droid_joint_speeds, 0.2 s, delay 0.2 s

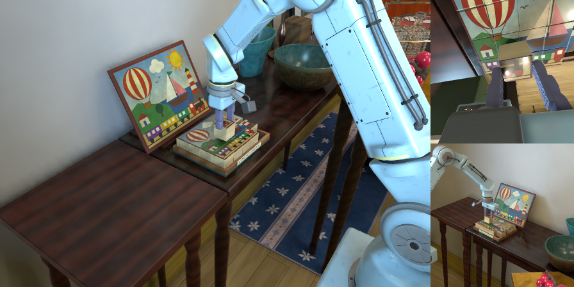R joints 10 33 -10 102 -6 54 -38, 547 -146 109, 0 1 -100, 0 -100 -1, 38. Torso joints 539. Base. Camera 104 513 595, 47 -68 -57, -82 -58 1

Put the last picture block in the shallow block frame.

[0.42, 0.05, -0.03, -0.06, -0.04, 0.04, -0.40, 0.99, 0.000, 0.000, 0.000, 0.00]
